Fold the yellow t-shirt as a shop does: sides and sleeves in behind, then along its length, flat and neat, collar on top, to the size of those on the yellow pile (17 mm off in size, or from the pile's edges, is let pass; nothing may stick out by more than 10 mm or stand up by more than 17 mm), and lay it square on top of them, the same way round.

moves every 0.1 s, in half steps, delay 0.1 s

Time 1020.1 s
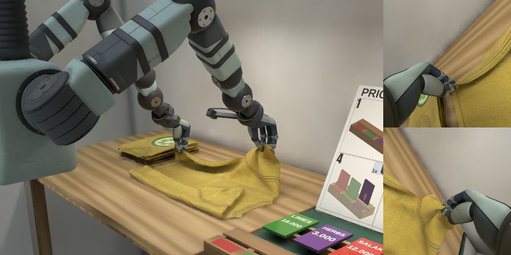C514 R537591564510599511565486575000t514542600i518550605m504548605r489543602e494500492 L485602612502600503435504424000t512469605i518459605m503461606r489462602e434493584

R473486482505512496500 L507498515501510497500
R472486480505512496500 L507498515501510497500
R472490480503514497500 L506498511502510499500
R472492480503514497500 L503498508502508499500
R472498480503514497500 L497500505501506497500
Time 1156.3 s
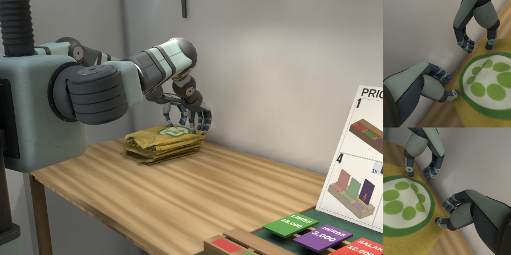C514 R498597652495599515554490583028t513519604i518560605m503560605r490560602e487528557 L481597675514599492407510464029t513481605i517440605m503440605r489440602e407527622

R497486492503500497500 L494486494501500497500
R497484491 L494484494501500497500
R497484491502500499500 L492484494501500497500
R496484489504500499500 L490484495501500497500
R494484489 L492484494
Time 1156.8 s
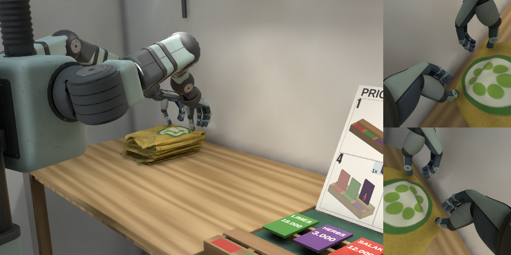C514 R498593650497598517554487583028t513519604i518560605m503560605r490560602e489525555 L479593674517598493408513464029t513481605i517440605m503440605r489440602e406522622

L494488496
R499496496
hold
hold
R499494492500498500500 L499496496
R500490487501496497500 L498492494501500502500
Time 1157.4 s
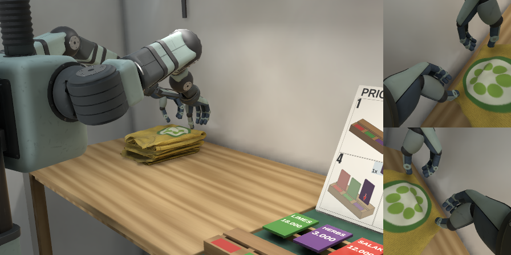C514 R497591650497598518554486583028t513519604i518560605m503560605r490560602e490523554 L479591674517598493408514464029t513481605i517440605m503440605r489440602e405519622

R501488483501496497500 L496490493499500504500
R500490481501496497500 L495490491499498504500
R502490480501496497500 L495490491499498504500
R502490480501494497500 L497490491499500504500
R501490478501494497500 L494490489500500506500
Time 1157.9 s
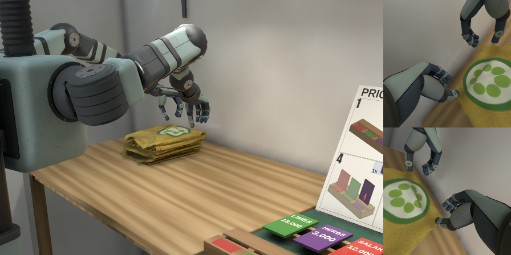C514 R497589646499598519550484585028t513519604i518560605m503560605r490560602e493520551 L478590673514599493408510463029t513481605i517440605m503440605r489440602e405517620

R501490477503492497500 L494490489
R502492474503492497500 L494490487501498504500
R503492472503492497500 L492490488500498506500
R503494472503492497500 L492488488500498506500
R503496472503492495500 L491490486500498506500
